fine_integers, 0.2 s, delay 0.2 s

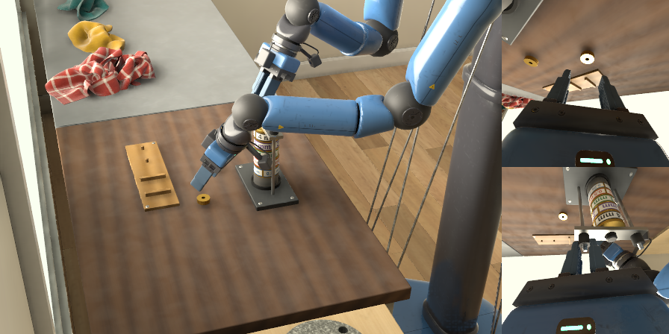R 461 -50 201, 48 13 -87, -26 97 0, 19. L 609 29 74, 36 -35 -86, 70 71 0, 54. Base. Camera 920 1405 1028, -24 -80 -55, -96 29 0
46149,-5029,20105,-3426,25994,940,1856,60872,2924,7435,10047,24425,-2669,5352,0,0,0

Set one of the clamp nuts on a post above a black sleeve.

46135,-5043,20045,-3432,26001,940,2956,60889,2930,7056,10047,24427,-2670,5352,-18,-8,0
